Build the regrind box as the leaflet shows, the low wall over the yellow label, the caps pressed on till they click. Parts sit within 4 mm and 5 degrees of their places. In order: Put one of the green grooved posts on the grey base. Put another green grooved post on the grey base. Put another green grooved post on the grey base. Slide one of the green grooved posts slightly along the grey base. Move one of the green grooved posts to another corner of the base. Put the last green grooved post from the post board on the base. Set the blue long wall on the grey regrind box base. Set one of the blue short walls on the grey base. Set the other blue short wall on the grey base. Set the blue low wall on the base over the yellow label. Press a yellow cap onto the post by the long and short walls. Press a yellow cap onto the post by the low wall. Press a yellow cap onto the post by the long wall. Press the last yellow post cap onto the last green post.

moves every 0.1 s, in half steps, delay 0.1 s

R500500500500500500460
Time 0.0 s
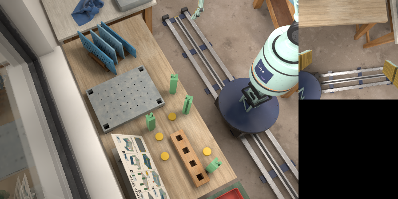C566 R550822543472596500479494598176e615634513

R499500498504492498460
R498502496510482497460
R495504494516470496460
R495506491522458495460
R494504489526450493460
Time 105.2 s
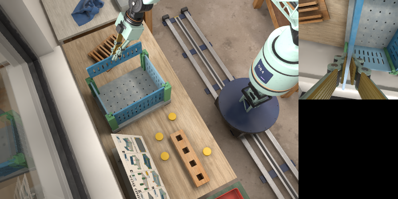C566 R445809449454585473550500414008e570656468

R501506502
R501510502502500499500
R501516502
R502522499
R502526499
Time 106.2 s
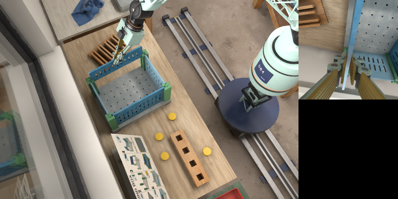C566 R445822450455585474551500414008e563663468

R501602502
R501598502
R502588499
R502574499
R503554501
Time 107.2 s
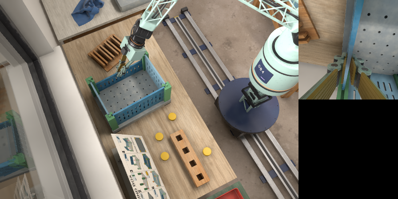C566 R445855450454585474551500414008e547684469

R500504500500502500523
hold
hold
R500502500
hold
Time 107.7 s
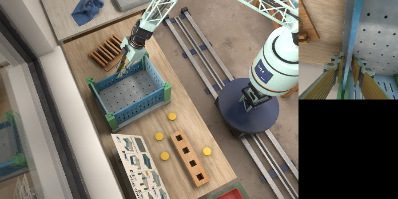C566 R445856450454585474550500413027e547684469

hold
hold
hold
R504468498500500500539
R511434494
R530410484500498500500
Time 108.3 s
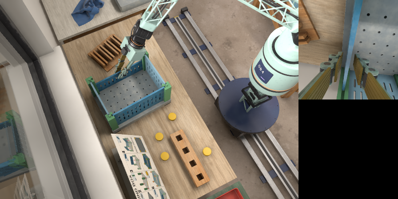C566 R445854449454585474550500413031e548683468

R549416472498498501500
R561426457497496504500
R571434445497496504500
R571446433496494502500
R573456428496494502500
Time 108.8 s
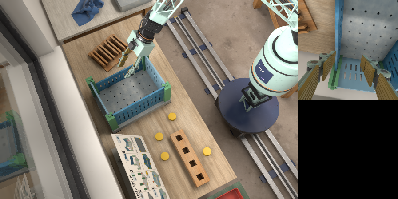C566 R457833442451583472551501414070e563664464

R574464425495494503500
R573470419495494503500
R574474416495492503500
R574482416495492503500
R573488415494492505500
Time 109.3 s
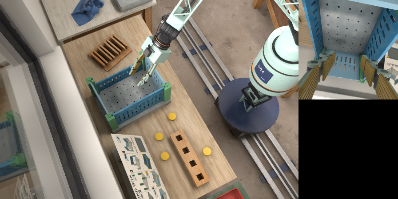C566 R476823422449580468554501416070e575651453

R573496415494492505500
R573504415492494506500
R574514418491494505500
R576528422492494506500
R576538429492494506500
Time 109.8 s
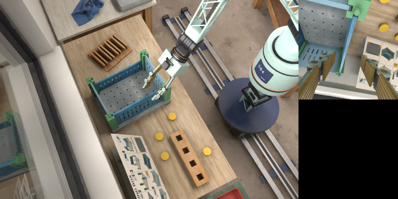C566 R495822401446575463558501418070e581648441

R576552442492494506500
R573566455494494505500
R567580474494494505500
R564590489493494504500
R557592506493494504500
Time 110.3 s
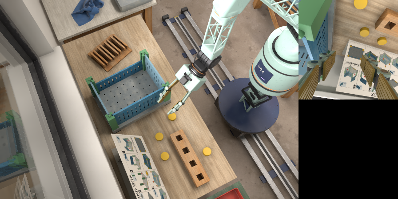C566 R514836387442570458560502420070e572659426

R550592517493494504500
R542594528495496503500
R536596535495496503500
R525584530
R513568520
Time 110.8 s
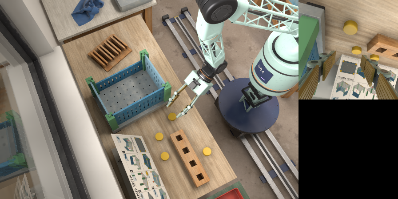C566 R527860392441566453563501422070e549689424

R505540509
hold
R501502502
hold
hold
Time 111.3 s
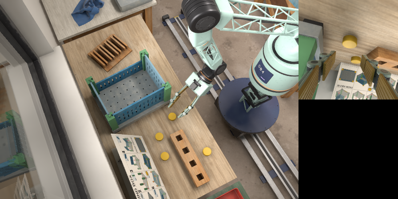C566 R529869395441565452563500423070e541702427

hold
R493520495502502499500
R488540490
R484550486
R485546488
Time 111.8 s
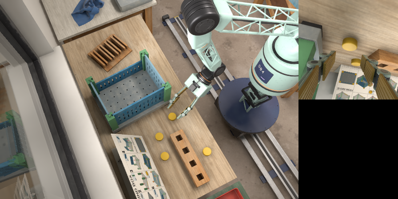C566 R527873394442566453563500422071e540706424

R488542490
R489538492
R495522496
hold
R500500500
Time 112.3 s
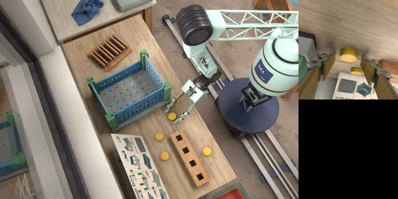C566 R524883391441566453563500422071e536716421

hold
R500500500500500500460
R500500500500500500460
R500500500500500500460
hold
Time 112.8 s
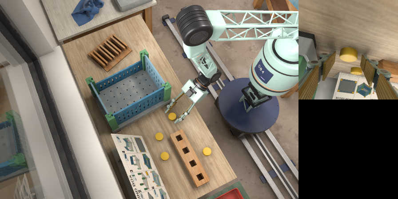C566 R524883392441566453563500422066e536716421

R501500502500500500460
R500500500500500500460
R500500500500500500490
R500500500500500500490
R500500500500500500490
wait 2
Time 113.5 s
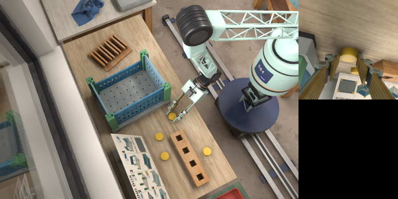C566 R524883392442566453563500422047e536716421

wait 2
R498468501
R498434501
R501406502
R501396502
R499388503500496500500
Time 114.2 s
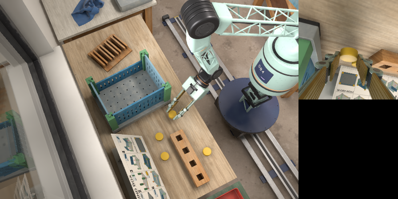C566 R524869392441566453563500422047e545697424

R503386505500494500500
R500390509500494500500
R500394513499494498500
R498394522497492499500
R495396530498492501500
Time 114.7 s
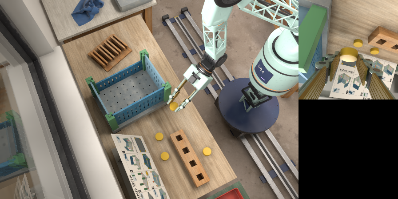C566 R524843394443566452565501424047e561670432

R483408550498492501500
R474426568499494498500
R463450585499494498500
R458470588498494501500
R464498569
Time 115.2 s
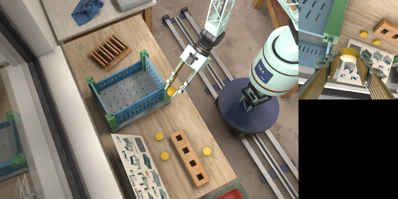C566 R520822408446567448570500428047e579648453

R477518542
R489518517
hold
hold
R502500499
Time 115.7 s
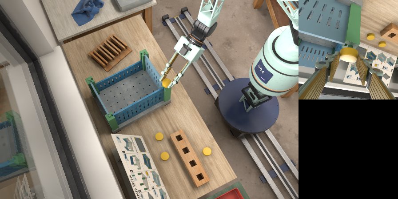C566 R514823418447565446571500429047e575651463

R500502500502500499500
R500504500
R501508497504500498500
R501514497
R502516499
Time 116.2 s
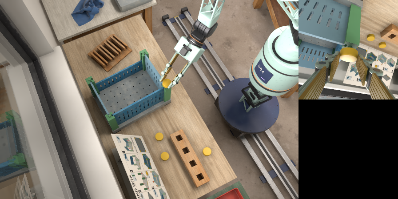C566 R515825418447567448571501429047e575651462

R500516500
R500516500
R500516500
R500518500
R500520500
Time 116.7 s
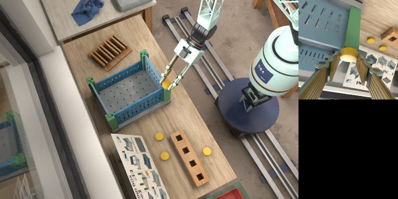C566 R515828418447567448571501429047e571655462

R500522500
R500520500
R500514500
R500502500
R502488499
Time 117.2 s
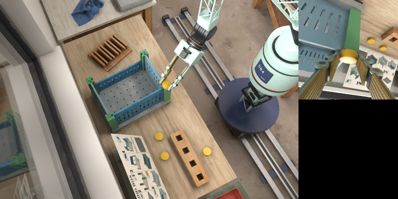C566 R515830418446566448570501429047e570656462

R499484498
R500488500
hold
hold
R503504501
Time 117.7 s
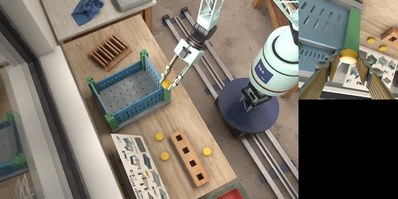C566 R515828418447567448570501429046e572654462

R500512500
R500510500
hold
hold
hold
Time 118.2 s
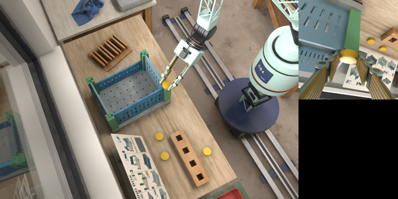C566 R515829418447567448571501429046e571655462

R500500500500500500524
hold
hold
hold
hold
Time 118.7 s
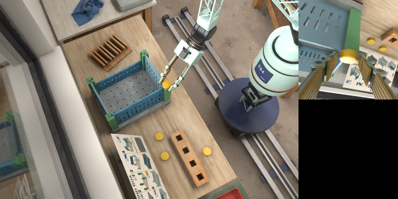C566 R515830418447567448570501429071e571655462

hold
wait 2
R503468496
R504438491500502500500
R515432472500504500500
R519454450500508500500
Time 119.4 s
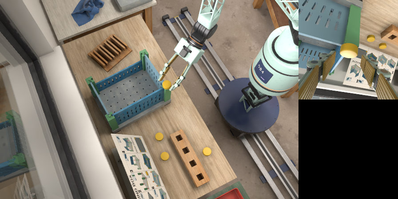C566 R515821417446567448570501428071e580647459

R520490426498510501500
R526512412498512501500
R526538407498512501500
R525544406497514504500
R524548413497514504500
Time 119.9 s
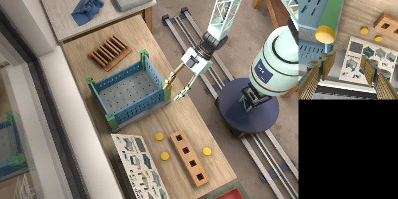C566 R522822396442566453563500422071e580650435

R524550413497514504500
R526550416497514504500
R532550420500514504500
R538552421499514503500
R544550425499516503500
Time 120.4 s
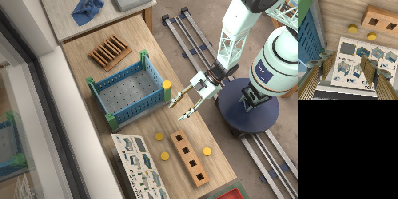C566 R528834376435564459553500415071e577661409

R547548430499516503500
R555546433501516502500
R562544438501514502500
R569546441501514502500
R573546446499514503500
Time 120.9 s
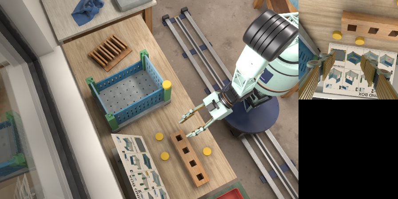C566 R543847357429563468541499409071e590679367

R578544450499514503500
R582546455501512502500
R586548457501510502500
R591550459
R593552462503504501500
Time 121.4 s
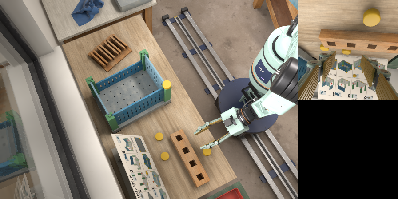C566 R564859345426562474532499405071e614695337

R573550471
R548544479
R519528490
R507512496
hold
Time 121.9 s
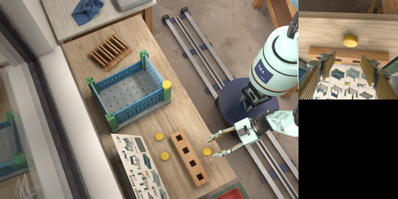C566 R577869339424561476530500405071e627706325

hold
R491520500499498498500
R483538498
R479550495
R483546493
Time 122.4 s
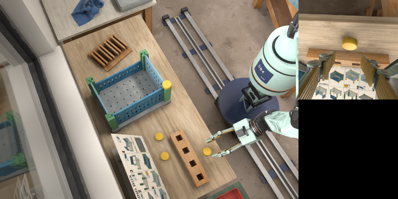C566 R576873339425562476531500405071e624710324

R487544496
R487538496
R493522499
hold
hold
